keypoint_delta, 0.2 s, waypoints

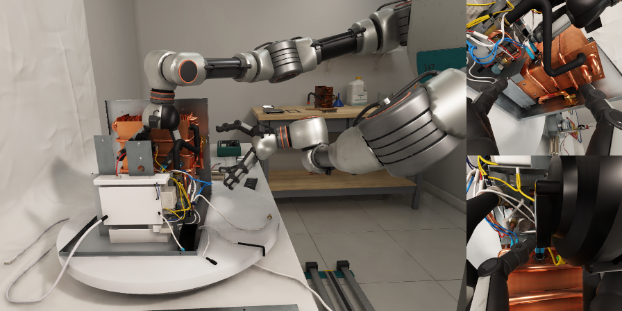R -199 212 778, -14 99 3, -99 -14 -8, 20, tips 0 -20 145, 23 93 136, 0 18 146, -23 95 135. L -32 195 807, -96 20 18, -5 -81 58, 100, tips 0 60 145, 23 -103 129, 0 -58 147, -23 -102 130. Base. Camera 475, -1 26 97, 100 3 0

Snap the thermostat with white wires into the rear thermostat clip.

R497484501505501496496499495t500500500i500508494m500500500r500506495 L500500500500504497500496503t500500500i500500500m500500500r500498499 B500500500
